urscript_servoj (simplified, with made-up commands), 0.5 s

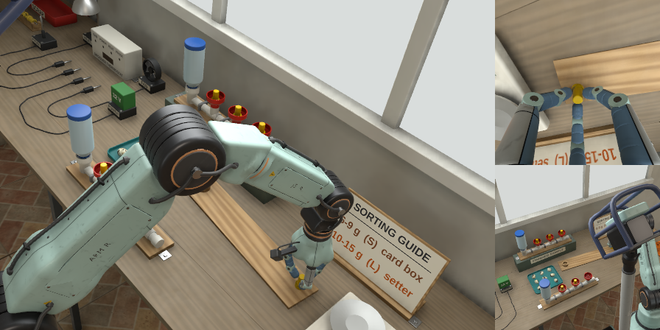R joints 11 29 88 3 52 -62, 518 -106 41, 0 0 -100, 65 76 0, 20, tips 0 -19 146, 15 9 147, -16 9 146. Torso joints 161. Base. Camera -85 -510 927, 53 56 -64, 79 -60 12
servoj([0.1980, 0.4981, 1.5334, 0.0466, 0.9156, -1.0807])
rq_move(218)
set_thumb([0.000, -0.019, 0.146])
set_index([0.015, 0.009, 0.147])
set_middle([-0.016, 0.009, 0.146])
set_torso([0.161])
set_base([0.000, 0.000, 0.0000])

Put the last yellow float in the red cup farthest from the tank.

servoj([0.1978, 0.4979, 1.5341, 0.0461, 0.9136, -1.0802])
rq_move(255)
set_thumb([0.000, -0.013, 0.145])
set_index([0.008, 0.005, 0.144])
set_middle([-0.009, 0.005, 0.144])
